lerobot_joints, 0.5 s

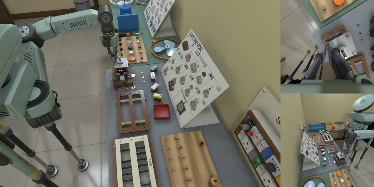R joints -108 111 79 103 67 95 -59, 509 373 131, 0 0 -100, 87 -49 0, 7. Torso joints 554. Base. Camera 571 -477 770, 6 66 -75, 99 -14 -4
{"j1.pos": -108.5, "j2.pos": 111.1, "j3.pos": 78.6, "j4.pos": 103.3, "j5.pos": 67.1, "j6.pos": 95.4, "j7.pos": -59.0, "grip.pos": 6, "t1.pos": 554.4, "forward.pos": 0.0, "left.pos": 0.0, "turn_left.pos": 0.0}

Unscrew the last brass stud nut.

{"j1.pos": -108.0, "j2.pos": 110.6, "j3.pos": 78.4, "j4.pos": 103.1, "j5.pos": 67.2, "j6.pos": 95.9, "j7.pos": -80.5, "grip.pos": 13, "t1.pos": 554.4, "forward.pos": 0.0, "left.pos": -0.1, "turn_left.pos": 0.0}
